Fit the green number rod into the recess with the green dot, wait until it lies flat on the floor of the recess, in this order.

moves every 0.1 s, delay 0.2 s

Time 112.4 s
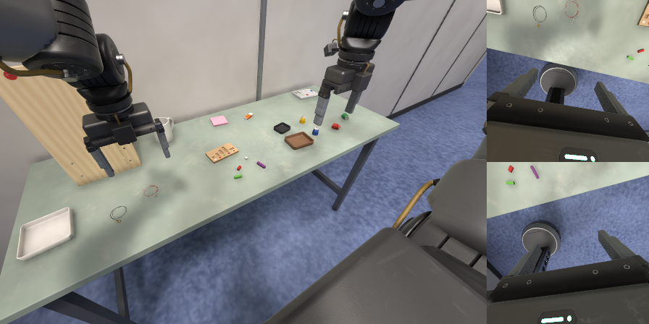C543 R559571368500600500585500552110e599492320 L441581333500600500586500552110e430491267

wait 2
R502499500
R504499500501501501500
R507498501501502503500
R510498501502503504500
R514498502502503505500
R516499502502503506500e521509489
R517500502502504507500e523511487
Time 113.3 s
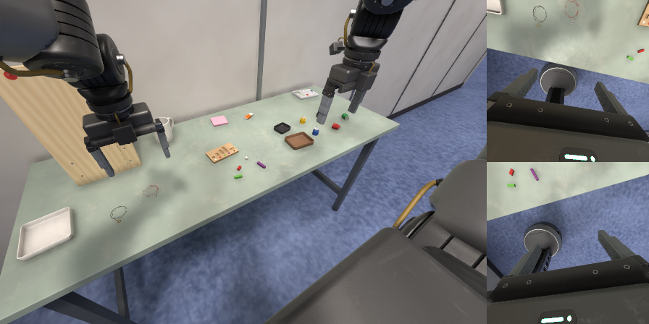C543 R562571369496600502587503549110e605495317 L441582333500600500586500552110e430491268

R518500501503504507500
R519502501503504508500
R518504502503504509500
R517508502503504511500e530527488
R514510502503503511500
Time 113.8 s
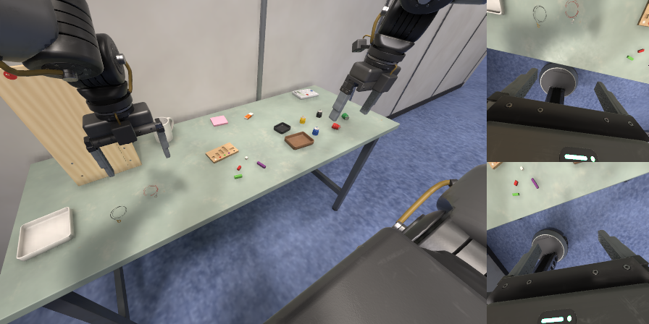C543 R571571370483598507589512544110e618503311 L441581334500600500586500552110e430491268

R511513502502502512500
R506515503502501512500
R501517504502500513500
R495518506502499513500
R488518507502498513500e514545506
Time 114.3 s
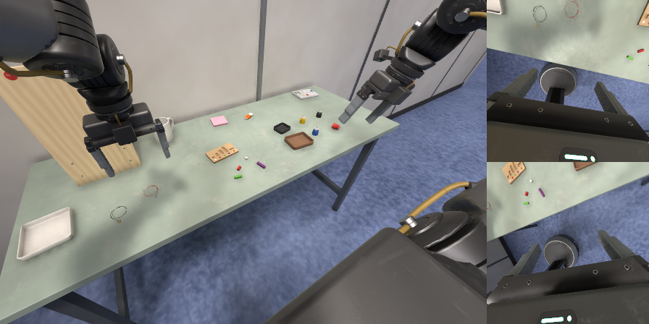C543 R577577371464593511586528542110e631521308 L441582334500600500586500552110e430491268

R480517509503496513500e510548511
R473515509503494513500e504548516
R467513510503492512500e498544521
R461510511504491511500e493541525
R455505511505490510500e487534528
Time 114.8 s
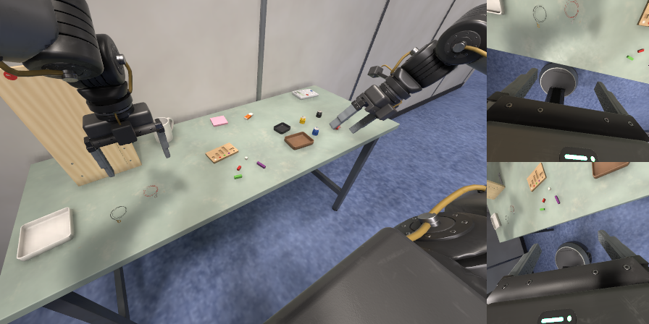C543 R570585375445583512577544547110e635539311 L441581334500600500586500552110e430491268

R449501511506489509500e482529531
R447496509506488507500e478523533 L499500499
R444493508507486506500e474517534
R442492506508484504500e469508536
R439496503510482501500e464504538
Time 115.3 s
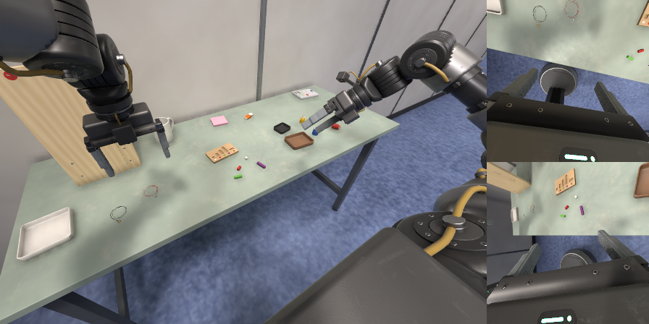C543 R548587380431572507559551563110e628556326 L441582333500600500586500552110e430491268

R436503501511479498500e457497539
R438514497512477495500e454495537
R443522496512476492500e453490535
R453530494512477490500e454490529 Le500500500
R462531493512478490500e458488523
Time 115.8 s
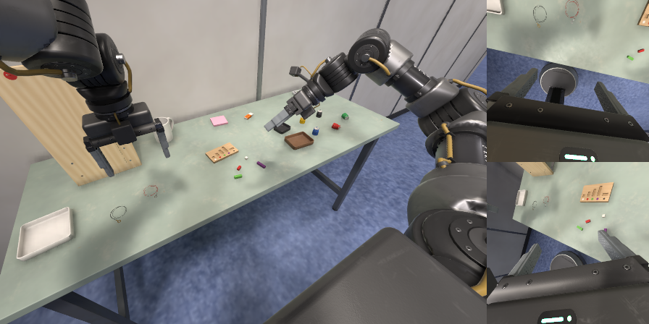C543 R515589381431572494530536588110e605556348 L441581333500600500586500552110e430491267

R469531493511479490500e460487519
R476530494511480489500e462487516
R481526497510481489500e463485513
R485522498510483490500e467485510
R489519499509485491500e471488508
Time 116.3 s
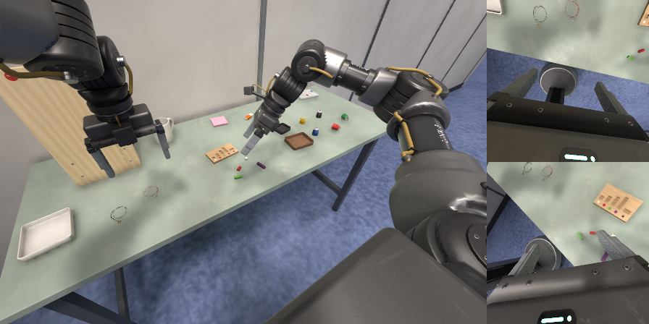C543 R498604378449585486499515599110e584549357 L441582333500600500586500552110e430491267

R493515500508487492500e474489506
R495513501507488492500e479487504
R497511502506490493500e481490503
R498507502505492495500e485492502
R499505501504495496500e491494501
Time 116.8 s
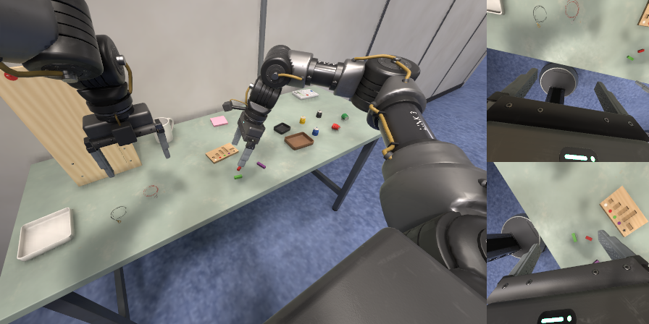C543 R493612378465593488476503597110e572543360 L441581333500600500586500552110e430491267

R500503501503497498500e494495500
hold
hold
hold
R499508500500500500478
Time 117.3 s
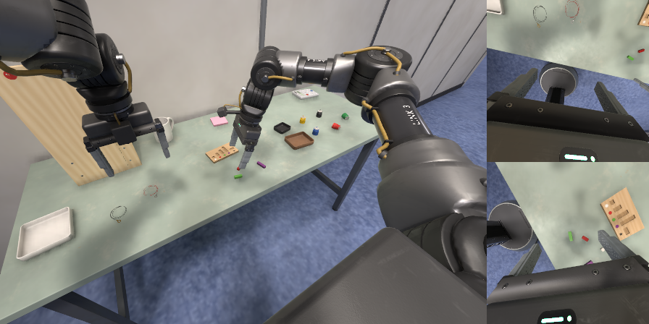C543 R493614378470595491470500595110e569541360 L441581333500600500586500552110e430490267

R499519500500500500460
R499536500500500500460
R500546500500500500460
R500540500500500500460
R500526500500500500460
R500511499
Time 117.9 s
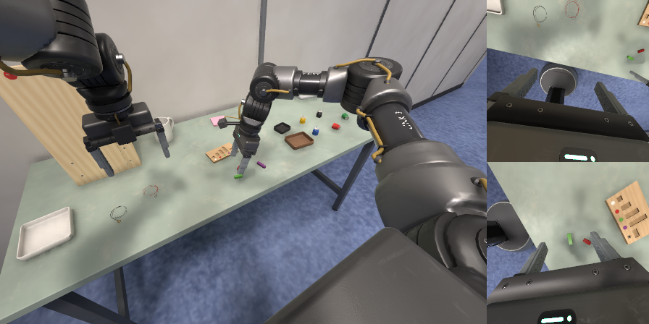C543 R493629378471595490470500595068e568551361 L441581333500600500586500552110e430490267

hold
R500500500
hold
R500500500
R500502500500500500495
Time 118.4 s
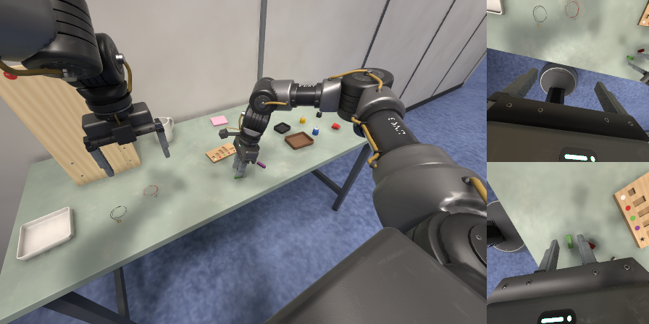C543 R493633379471595491470500595036e568553362 L441581333500600500586500552110e430491267

R500505500
R501510500500500500488
R501513500
R501513500
R500509500
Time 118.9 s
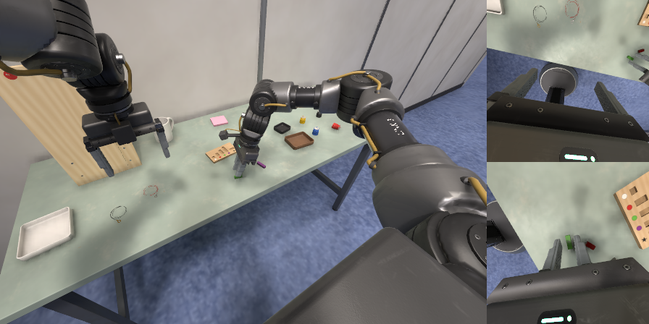C543 R493636379471595490470500595024e568555362 L441581333500600500586500552110e430491267

R500505500
R500502500
hold
hold
R500500500500500500476
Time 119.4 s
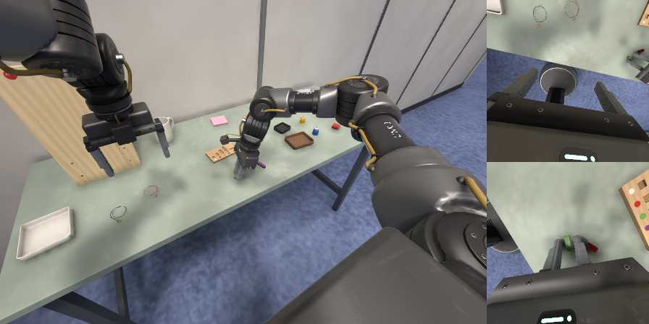C543 R493639379471595490470500595024e568556362 L441581333500600500586500552110e430491267

hold
hold
hold
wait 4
R499495500500502500500
R498490502500504500500
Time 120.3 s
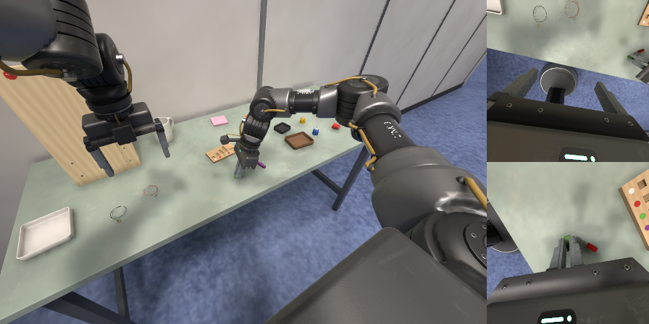C543 R493639379471595490470500595009e568556362 L441581333500600500586500552110e430491267

R495483508500512501500
R492479515501520501500e500489500
R487478525501528502500
R482481533501532502500
R479488538501535502500
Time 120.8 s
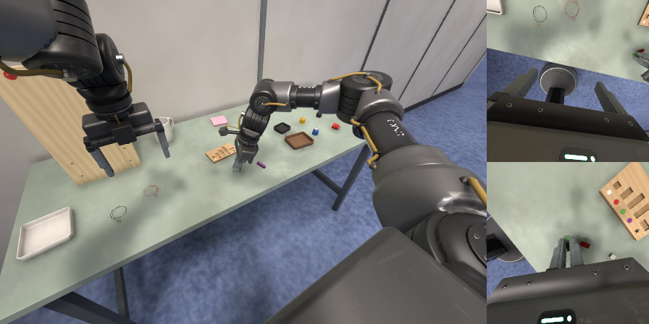C543 R490632384468595499494499600009e567553362 L441582333500600500586500552110e430491268

R479492540501535502500
R479497540501535502500
R480501539501534502500
R482506536502533502500
R485510532502530501500
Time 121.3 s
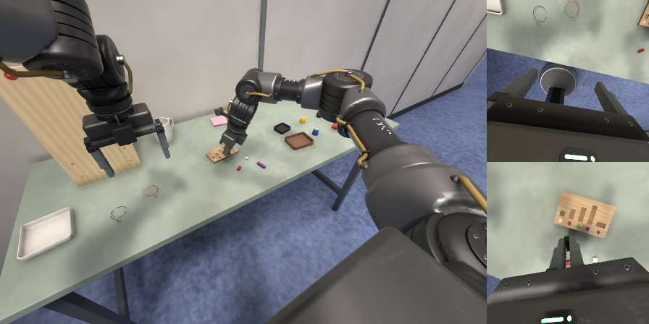C543 R481628401469594516546500589009e558553363 L441582333500600500586500552110e430491267

R489514524501525501500e470508499
R492515517501519501500
R496512509501511501500
R499509504
R500504501
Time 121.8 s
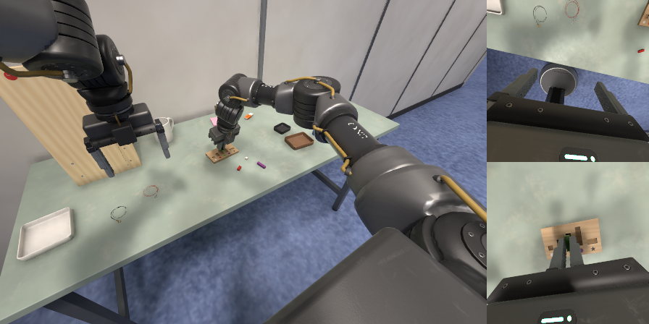C543 R475635414477593529580500561009e541558362 L441582333500600500586500552110e430491267

hold
hold
R499502499
R499504499500500501500
R500504499
R501503500
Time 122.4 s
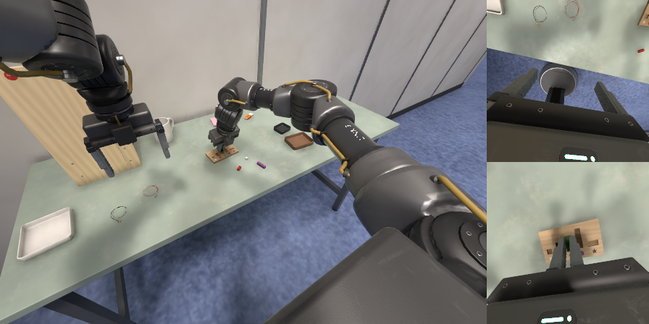C543 R474637414477593530580501560009e541560362 L441582333500600500586500552110e430491268

R500502499
R500502498
R500502499498499499500
R501503500497500498500
R500502500496500497500
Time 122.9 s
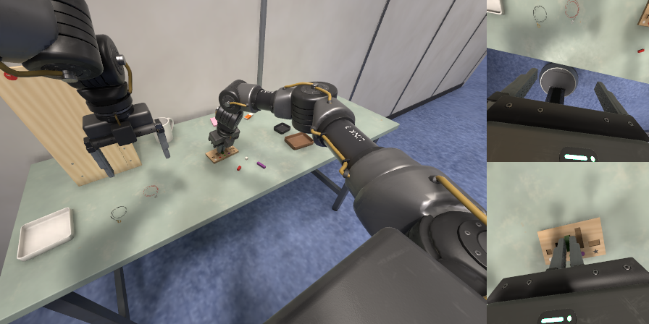C543 R475638414477593530580501560009e542560362 L441582333500600500586500552110e430491268

R500502500496500496500
hold
hold
hold
hold
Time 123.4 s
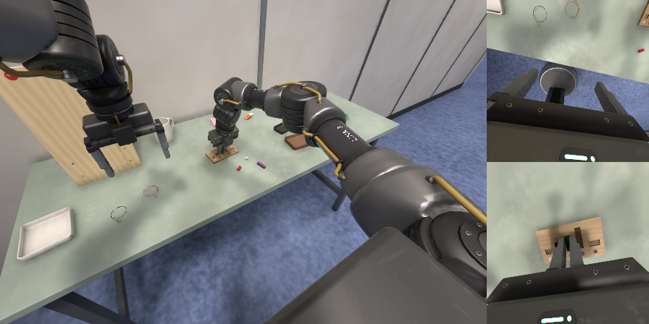C543 R475638414481595524580501560009e535560361 L441582333500600500586500552110e430491268

hold
R499500500500500500515
hold
hold
hold
hold
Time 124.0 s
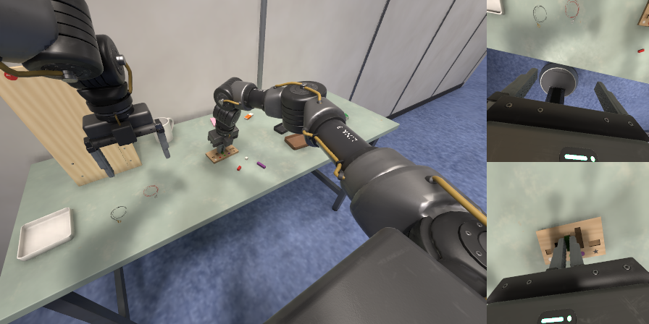C543 R475638414481595524580501560009e535560361 L441582333500600500586500552110e430491268

hold
hold
hold
R501498500500500500504
R501493500
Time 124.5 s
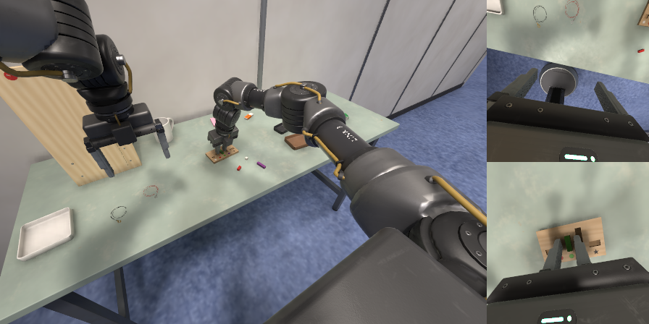C543 R475639414481595524580501560024e535560361 L441582333500600500586500552110e430491267

R501486499500500500513
R503473495
R506461491500500500509
R510456486
R513459482e525474501
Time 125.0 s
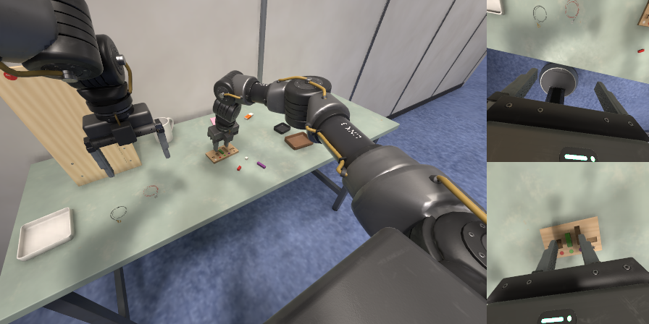C543 R476629413480595524580501560049e539554362 L441582333500600500586500552110e430491267

R513470484e521476500
R510482488e515480499
R504492494
hold
R500500499
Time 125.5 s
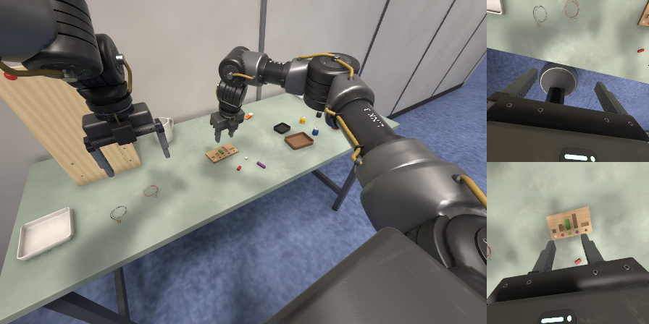C543 R481616407480595525580501560049e547544362 L441582333500600500586500552110e430491268

hold
hold
hold
R500500500
hold
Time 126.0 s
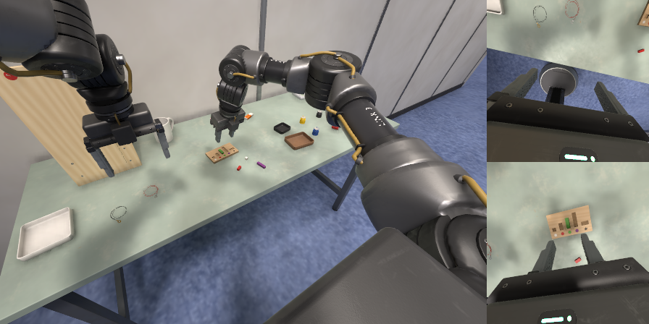C543 R481616406480595524580501560049e547544362 L441582333500600500586500552110e430491268

hold
hold
hold
hold
hold
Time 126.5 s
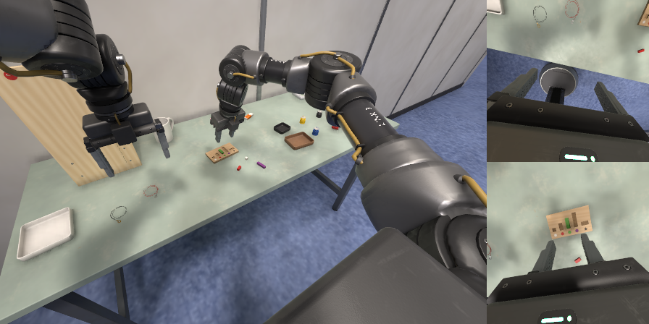C543 R481616406481595524580501560049e547544362 L441582333500600500586500552110e430491267

done
